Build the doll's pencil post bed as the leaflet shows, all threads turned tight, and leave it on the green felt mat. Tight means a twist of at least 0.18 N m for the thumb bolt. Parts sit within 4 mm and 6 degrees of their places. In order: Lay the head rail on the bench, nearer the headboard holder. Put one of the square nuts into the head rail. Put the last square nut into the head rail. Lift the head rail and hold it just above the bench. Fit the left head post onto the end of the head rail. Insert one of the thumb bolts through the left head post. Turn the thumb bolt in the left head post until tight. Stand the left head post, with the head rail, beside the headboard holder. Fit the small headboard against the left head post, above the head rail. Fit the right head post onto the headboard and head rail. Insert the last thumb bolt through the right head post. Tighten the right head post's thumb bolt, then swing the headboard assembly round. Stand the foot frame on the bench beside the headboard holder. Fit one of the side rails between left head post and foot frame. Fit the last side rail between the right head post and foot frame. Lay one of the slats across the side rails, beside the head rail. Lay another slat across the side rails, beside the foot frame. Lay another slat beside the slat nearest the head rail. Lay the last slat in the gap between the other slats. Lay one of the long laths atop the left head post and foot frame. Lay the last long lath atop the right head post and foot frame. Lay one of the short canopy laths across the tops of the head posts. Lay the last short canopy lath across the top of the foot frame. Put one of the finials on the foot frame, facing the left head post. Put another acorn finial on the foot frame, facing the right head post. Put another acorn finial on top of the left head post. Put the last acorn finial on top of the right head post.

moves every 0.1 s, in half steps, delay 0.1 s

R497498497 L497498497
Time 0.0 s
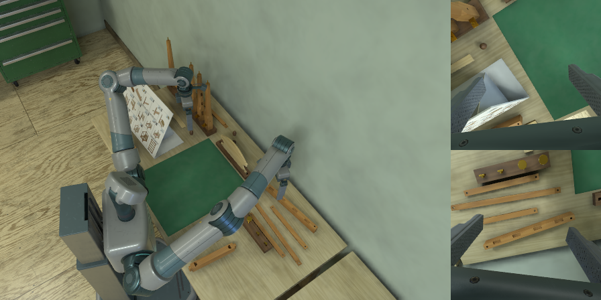C553 R553846464500600500477500597128e500797399 L454847556500600500523500403128e372798565

R497496497 L497496497
R497492497e502498506 L497490497e504494502
R497484497e502490506 L499484498e504486502
R497476497e502482506 L499474498e504476502
R497468497e502474506 L497466497e504468502
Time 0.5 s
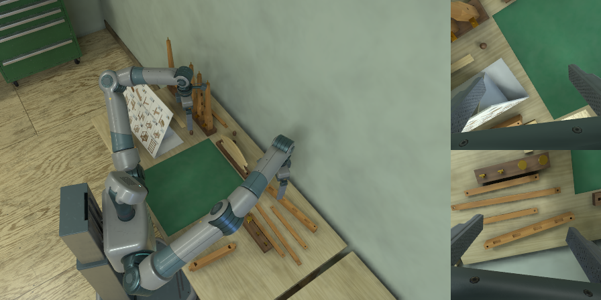C553 R553845464500600500477500597128e500796399 L454846556500600500523500403128e372797565

R497460497e502466506 L497458497e503460500
R497450497e501458507 L499450496e503452500
R499442496e499454508 L499442496e504446499
R499434496e499452511 L499434498e506442498
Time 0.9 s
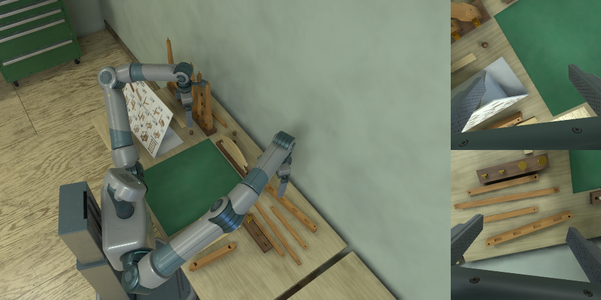C553 R553839464500600500477500597128e500791399 L454840556500600500523500403128e372791565

R499434498e500452513 L499432498e506440498
R499436498e501450510 L499436498e504440499
R497438497e501448510 L497438497e504440499
R497440497e501448507 L497440497e503444500
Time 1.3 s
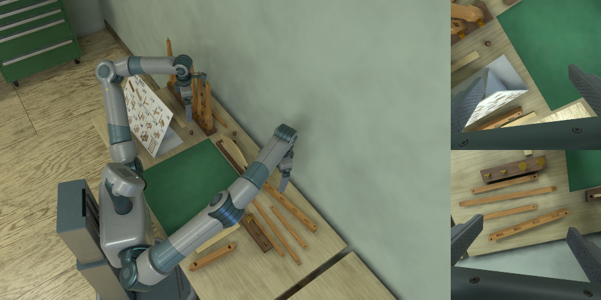C553 R553828464500600500477500597128e500782400 L454829556500600500523500403128e372781564

R497442497e501448507 L497442497e504444502
R497442497e502448506 L499442498e504444502
R497442497e502448506 L499442498e504444502
R497442497e502448506 L499440498e504442502
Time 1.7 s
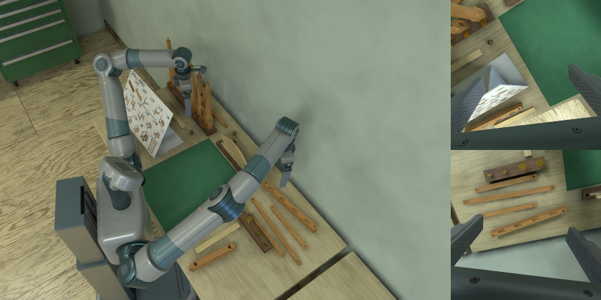C553 R553819464500600500477500597128e500772400 L454820556500600500523500403128e372772564

R499440496e501448507 L499438496e506442500
R499442496e502448506 L499440496e504442502
R497440497e501446507 L499440496e504442502
R497438497e501446507 L497438497e503442500
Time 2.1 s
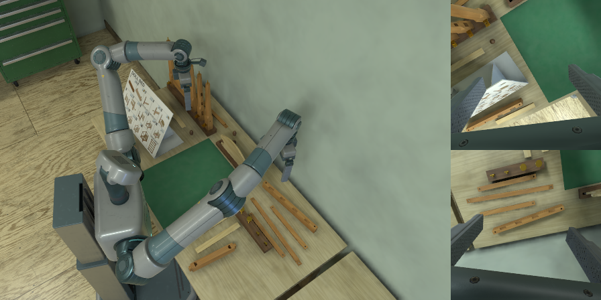C553 R553810464500600500477500597128e500763400 L454810556500600500523500403128e372763564

R497440497e502446506 L497440497e503442500
R497440497e501446507 L497438497e503442500
R496442495e502448506 L497440497e504442502
R497444497e502448506 L497442497e504444502
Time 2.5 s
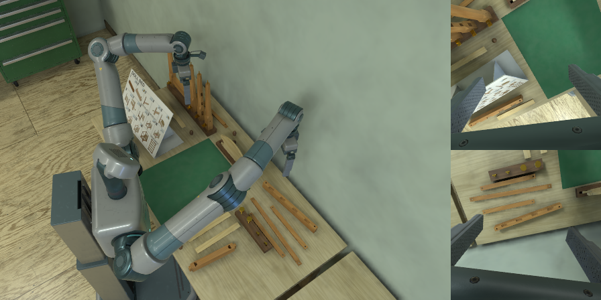C553 R553800464500600500477500597128e500753400 L454801556500600500523500403128e372753564

R497440497e502448506 L497442497e504442502
R499438496e501446507 L497438497e506440500
R499436496e501446507 L499436498e504440499
R496440495e501448507 L497438497e506442500
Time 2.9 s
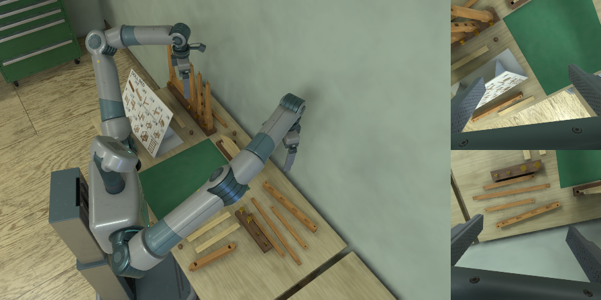C553 R553791464500600500477500597128e500744400 L454791556500600500523500403128e372744564

R496444495e502450506 L499442496e504444502
R497444497e501450507 L499444496e504444502
R497442497e501450507 L499442496e504442502
R497440497e502450509 L497440497e504442502
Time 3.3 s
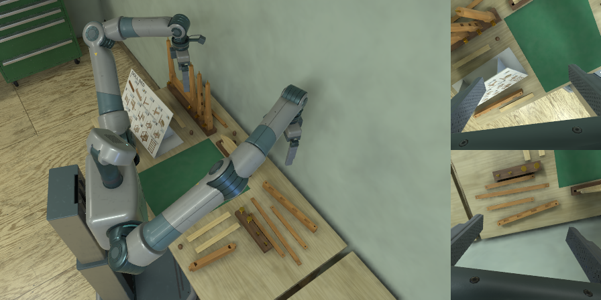C553 R553781464500600500477500597128e500734400 L454782556500600500523500403128e372734564

R497440497e501448507 L497440497e504442502
R497440497e501448507 L497438497e504442502
R497438497e501448507 L497438497e506440500
R496440495e501448507 L497438497e506440500
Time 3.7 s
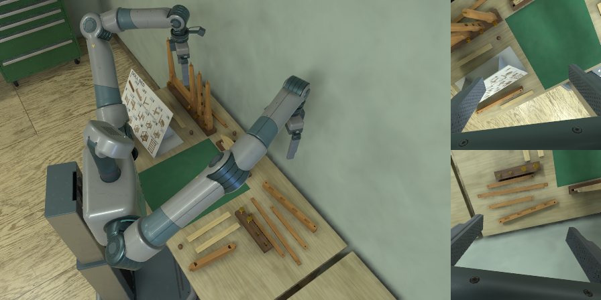C553 R553772464500600500477500597128e500725400 L454773556500600500523500403128e372725564

R498440494e501448507 L497440497e506442500
R498444494e501450507 L497442497e504444502
R499444496e501450507 L497444497e504446502
R497444497e502450509 L497442497e504444502
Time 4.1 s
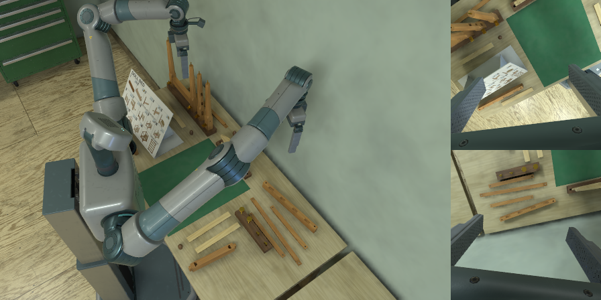C553 R553762464500600500477500597128e500715400 L454763556500600500523500403128e372715564

R497442497e502450506 L497442497e504444502
R497446497e502450506 L499444496e505444503
R496452495e504450502 L499450496e504448505
R496458495e504456502 L499458496e504454505
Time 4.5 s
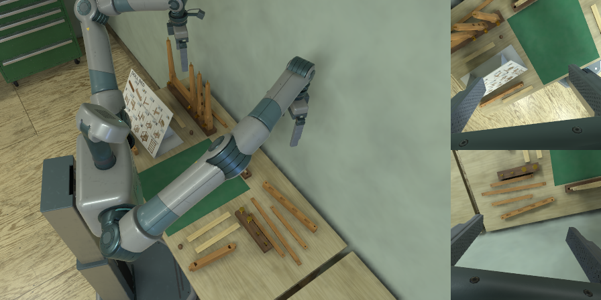C553 R553753464500600500477500597128e500706399 L454754556500600500523500403128e372706564

R496466495e504468505 L497468497e505464503
R497476497e502482506 L497476497e504476502
R497486497e502494509 L497484497
hold
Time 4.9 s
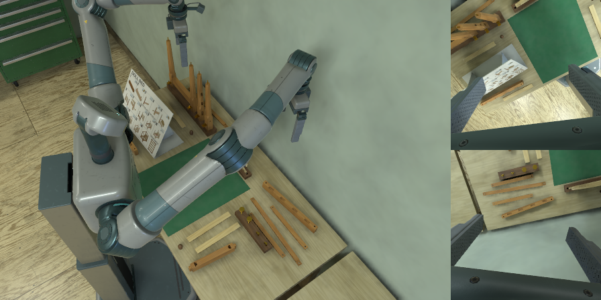C553 R553748464500600500477500597128e500699399 L454749556500600500523500403128e372700565

hold
hold
hold
L497498497502500499500
L498500501
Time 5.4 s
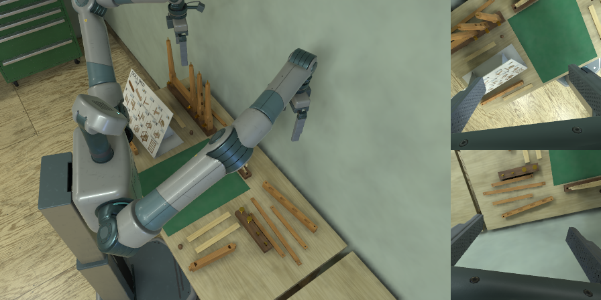C553 R553747464500600500477500597128e500698399 L454748556500600500523500403128e372699565

L500502506505500496500
L500504513505500493500
L503506519508502491500e490508503
L503510526509502489500e487510503
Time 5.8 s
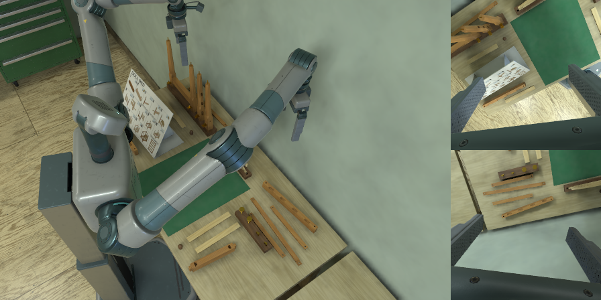C553 R553747464500600500477500597128e500698399 L455749557502600502523501403128e371700565

L505512530511502488500e484512503
L506514535514502486500e480518507
L509514539517504483500e478522508
L511514543519506482500e474524509
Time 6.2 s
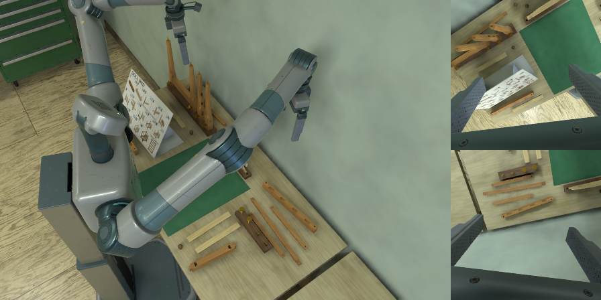C553 R553747464500600500477500597128e500699399 L456751563509599508522506403128e368702566

L513516547520508480500e472528510
L516516550522508479500e471532512
L520516551525510477500e471536512
L523512552526512475500e468540511
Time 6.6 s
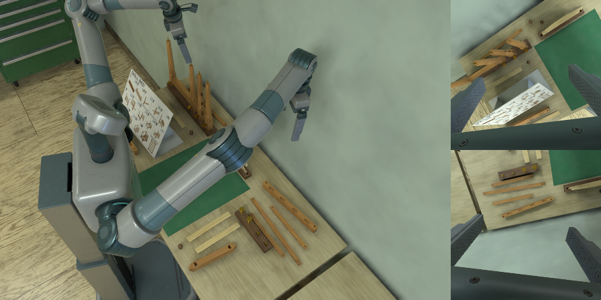C553 R553747464500600500477500597128e500698399 L458754571520596518519514403128e362707567

L527510548529516473500e469544513
L532506547531518471500e470548515
L536502540532520470500e472552516
L542498535532524470500e473556518
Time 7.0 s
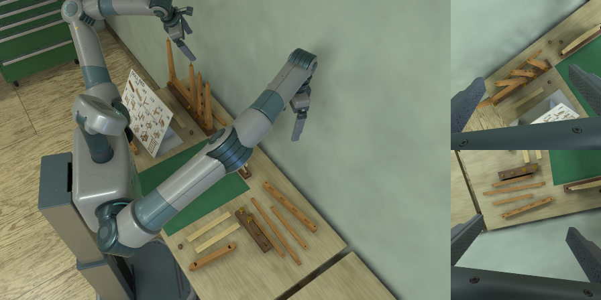C553 R553747464500600500477500597128e500699399 L463756580537588530514527405128e357714569

L548492525537526469500e477560519
L555488516538530468500e481564521
L571486500539534462500e487566522
L590486479534540456500e494568524
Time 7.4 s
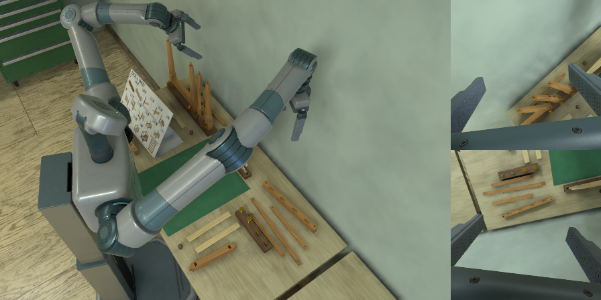C553 R553747464500600500477500597128e500699399 L472756585556573539506544410128e352723572

L602484456530544451500e501568526
L605480438523546449500e511562525
L601472430517544449500e517552523
L595466430511544451500e520540520
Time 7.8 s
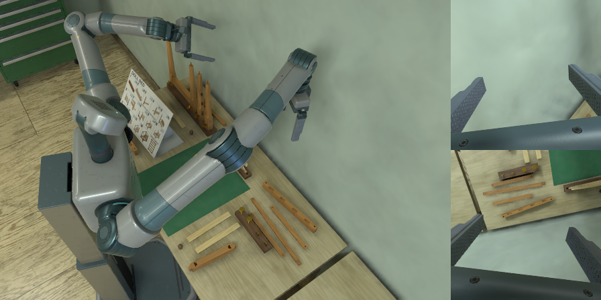C553 R553747464500600500477500597128e500699399 L488753579581548533499557418128e351733576

L586464428507544452500e524538519
L573464422507546455500e523534518
L560466410509550458500e525536518
L547460395521556456500e530544520
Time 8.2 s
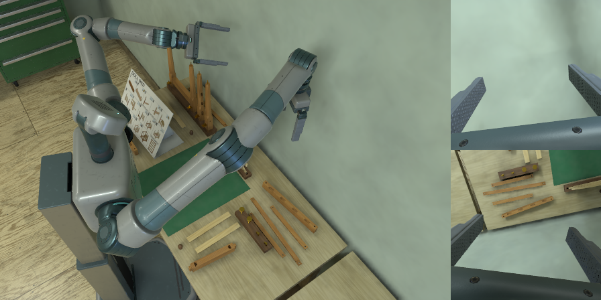C553 R553747464500600500477500597128e500699399 L502748567596524512495562422128e355740579

L536448375538564452500
L520440360557566447500
L505446344567568443500
L487460333573568444500
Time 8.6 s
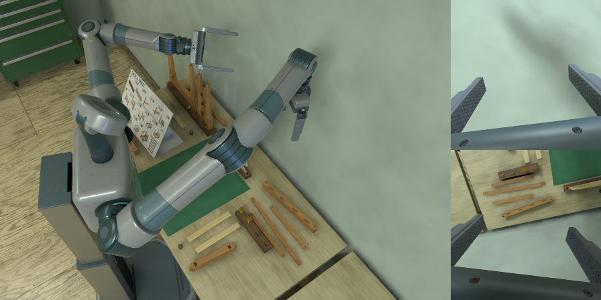C553 R553747464500600500477500597128e500699399 L508740548598499480489580441128e359747582

L472482327576568444500
L459508328579568444500
L448534332580566446500
L440556342580566449500
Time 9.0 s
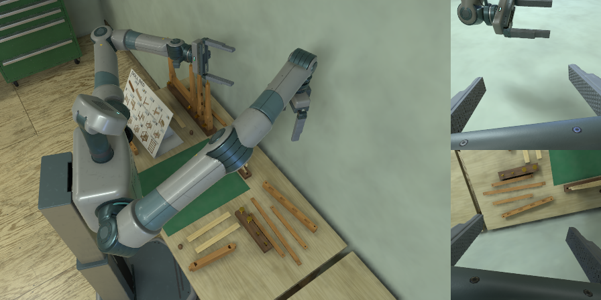C553 R553747464500600500477500597128e500699399 L505738521580487442503598482128e369757586

Re501506510 L434580357581566453500e580540514
L433600374582566454500e584532513
L431620391586566456500e587522510
L431638406589568456500e591514509
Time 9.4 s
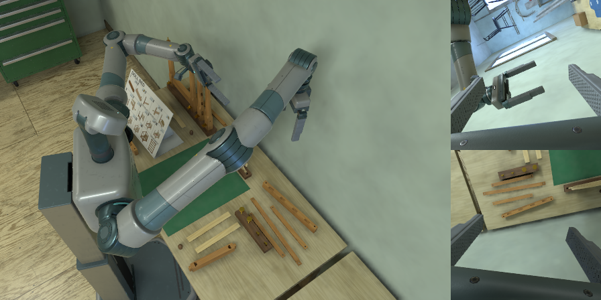C553 R553747464500600500477500597128e500698399 L495750499553501415529594519128e380763588

L440642438584562463500e586506503
L448642463579560467500e581500503
L456640488578556471500e578496500
L464636510577554474500e577492498
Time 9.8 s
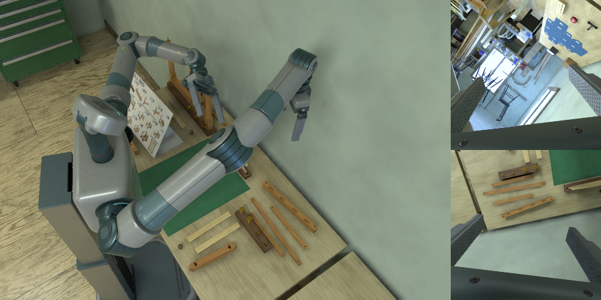C553 R553747464500600500477500597128e500698399 L485774489525534409559569542128e393765589

L475626529577550477500e576488496
L483616545574548479500e573486493
L492602559572544483500e566480491
L500588568569540486500e563476491
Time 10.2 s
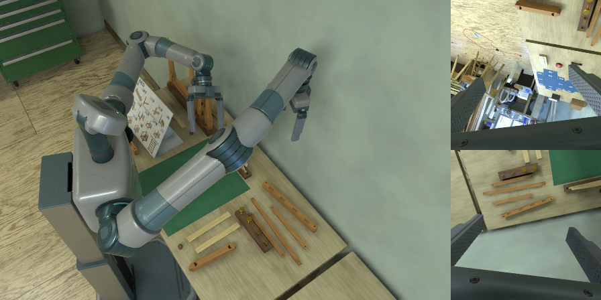C553 R553747464500600500477500597128e500698399 L482794494508567427580540545128e405763588

L505574574566536489500e562478490
L509558579562532490500e552478490
L512546579558530491500e551480489
L513534578555526493500e548478488
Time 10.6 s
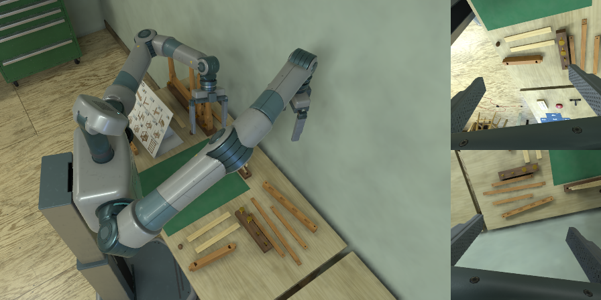C553 R553747464500600500477500597128e500698399 L483807506501589454590519538128e414760587

L515522574550522494500e539476491
L516514568544518497500
L515506561539516496500
L514500554534514497500
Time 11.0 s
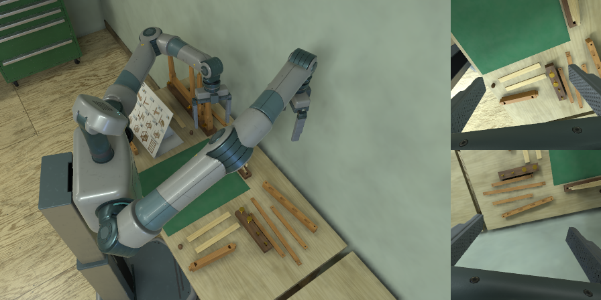C553 R553747464500600500477500597128e500698399 L485811518499598480595507530128e420756585

L510498546530512498500
L508496538524508498500
L506496526520506499500e515484496
L504496517e512490495
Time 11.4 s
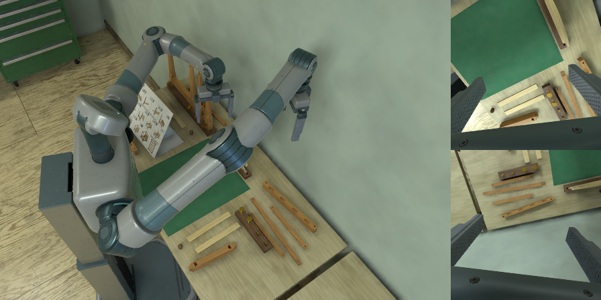C553 R553747464500600500477500597128e500698399 L487811526500600496597501525128e423754584

hold
hold
hold
hold
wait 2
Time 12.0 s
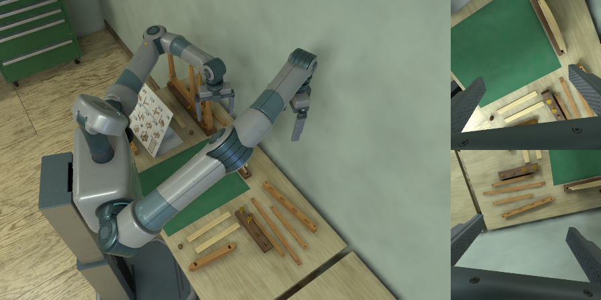C553 R553747464500600500477500597128e500698399 L488811528500600500597500523128e424753584

L496496493
hold
hold
L497496497
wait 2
L497508484502504499460
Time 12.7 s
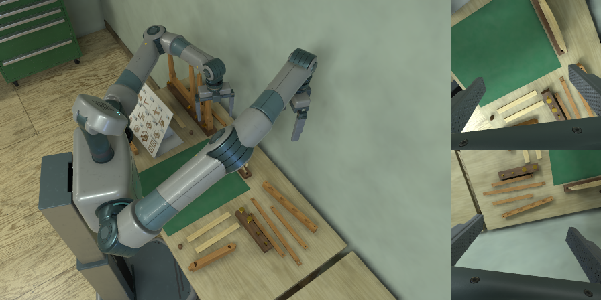C553 R553747464500600500477500597128e500698399 L488811528500600499597500523128e424753584

L499520467502510499460
L498540444500516500460
L499554428500522500460
L499570409500528500500
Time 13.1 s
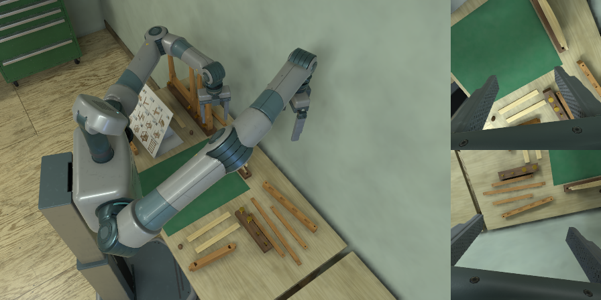C553 R553747464500600500477500597128e500698399 L488814524500600500598500519074e427754583

L500578395500532500500e584530469
L498586386500534500500e594536460
L497588385500536500500e601536449
L497588385500536500500
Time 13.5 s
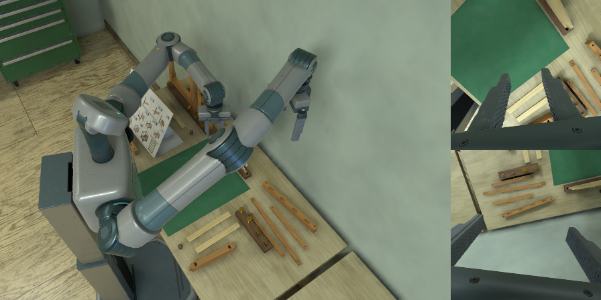C553 R553747464500600500477500597128e500698399 L488826509500600500600500503047e440758578

L499588383499536498500
L499588383499536498500
L499588383499536498500
L497588385500536500500
